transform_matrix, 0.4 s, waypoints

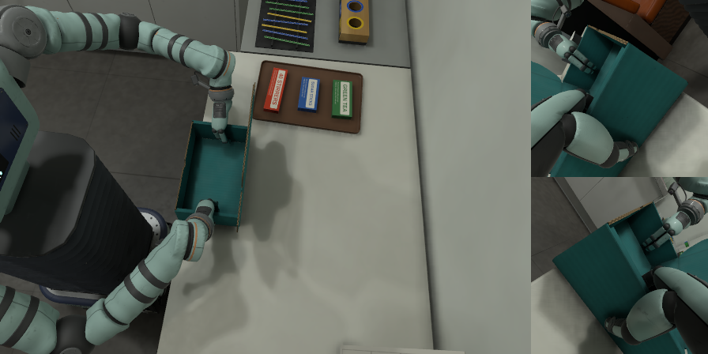R 489 -12 29, 19 3 -98, -1 100 3, 5, tips 11 33 103, 17 50 105, 4 51 104. L 487 235 29, 19 -3 -98, -1 100 -3, 4, tips 14 -29 104, 18 -46 106, 4 -47 106. Base. Camera 623 -301 941, -1 42 -91, 99 10 3
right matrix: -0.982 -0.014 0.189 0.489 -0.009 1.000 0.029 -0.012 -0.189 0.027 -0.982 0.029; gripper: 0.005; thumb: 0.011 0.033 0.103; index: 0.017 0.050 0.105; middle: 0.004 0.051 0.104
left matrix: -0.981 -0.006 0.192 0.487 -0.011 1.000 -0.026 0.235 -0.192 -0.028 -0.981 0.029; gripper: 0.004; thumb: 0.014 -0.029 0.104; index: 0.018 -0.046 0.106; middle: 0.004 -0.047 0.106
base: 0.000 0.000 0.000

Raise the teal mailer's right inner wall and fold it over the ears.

right matrix: -0.981 -0.010 0.192 0.527 -0.005 1.000 0.026 -0.024 -0.192 0.025 -0.981 0.028; gripper: 0.000; thumb: 0.013 0.043 0.099; index: 0.017 0.041 0.101; middle: 0.004 0.047 0.103
left matrix: -0.982 -0.001 0.190 0.527 -0.006 1.000 -0.027 0.223 -0.190 -0.027 -0.981 0.028; gripper: 0.000; thumb: 0.015 -0.045 0.098; index: 0.017 -0.034 0.100; middle: 0.004 -0.042 0.104
